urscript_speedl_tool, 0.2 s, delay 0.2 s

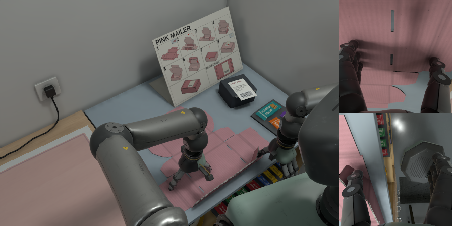R 378 1021 663, 0 100 0, 60 0 -80, 126, tips 0 -75 146, 23 74 147, 0 74 147, -23 74 147. L 73 1040 641, -4 100 7, -82 1 -58, 126, tips 0 76 145, 23 -74 146, 0 -74 146, -23 -74 147. Base. Camera 1059, 0 74 67, 100 0 0

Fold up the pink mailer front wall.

speedl(in_tool([-0.136, 0.004, -0.009, 0.00, 0.00, 0.00]), a=5) # right
rq_move(0) # right
set_thumb([0.000, 0.000, 0.000]) # right
set_index([0.000, 0.000, 0.000]) # right
set_middle([0.000, 0.000, 0.000]) # right
set_ring([0.000, 0.000, 0.000]) # right
speedl(in_tool([-0.001, 0.001, 0.001, 0.00, 0.00, 0.00]), a=5) # left
rq_move(17) # left
set_thumb([0.000, 0.000, 0.000]) # left
set_index([0.000, 0.000, 0.000]) # left
set_middle([0.000, 0.000, 0.000]) # left
set_ring([0.000, 0.000, 0.000]) # left
set_base([0.000, 0.000, 0.00])
